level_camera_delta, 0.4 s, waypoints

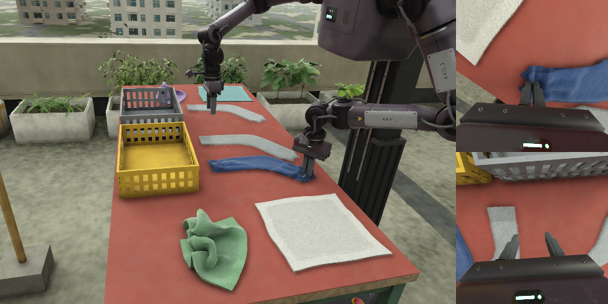R -42 491 1304, 0 100 -1, -27 1 96, 54. L 292 573 969, 0 100 0, -79 -1 62, 4. Base. Camera 1391, 2 47 88, 100 -5 0

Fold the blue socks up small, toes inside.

R500500500500500500500 L486462504500492499496 B500500500
